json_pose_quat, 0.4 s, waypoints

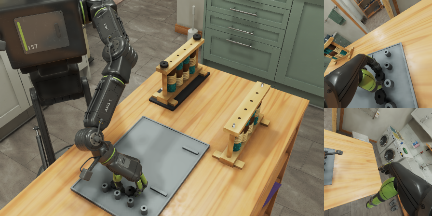R 580 -181 341, 0 0 -100, 100 0 0, 96, tips 15 -12 123, 21 106 124, 4 106 125, -13 107 122, -28 104 102. L 649 140 28, 0 0 -100, -49 -87 0, 29, tips 15 -23 125, 24 -67 126, 6 -67 125, -10 -40 66, -21 -39 60. Base. Camera 1302 27 938, -71 24 -66, 34 94 -2
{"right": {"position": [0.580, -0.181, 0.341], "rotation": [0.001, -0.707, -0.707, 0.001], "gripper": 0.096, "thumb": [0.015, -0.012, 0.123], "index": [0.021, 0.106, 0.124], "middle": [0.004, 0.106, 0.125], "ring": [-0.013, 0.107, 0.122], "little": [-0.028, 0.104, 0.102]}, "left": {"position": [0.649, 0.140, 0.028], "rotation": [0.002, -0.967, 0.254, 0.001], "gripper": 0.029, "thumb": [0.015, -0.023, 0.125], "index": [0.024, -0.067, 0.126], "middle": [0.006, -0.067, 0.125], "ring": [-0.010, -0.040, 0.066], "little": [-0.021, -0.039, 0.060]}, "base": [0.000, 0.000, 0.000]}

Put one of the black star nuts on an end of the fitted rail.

{"left": {"position": [0.648, 0.144, 0.047], "rotation": [-0.003, -0.966, 0.258, 0.001], "gripper": 0.012, "thumb": [0.016, -0.036, 0.122], "index": [0.023, -0.060, 0.125], "middle": [0.006, -0.063, 0.124], "ring": [-0.010, -0.040, 0.062], "little": [-0.020, -0.039, 0.057]}}
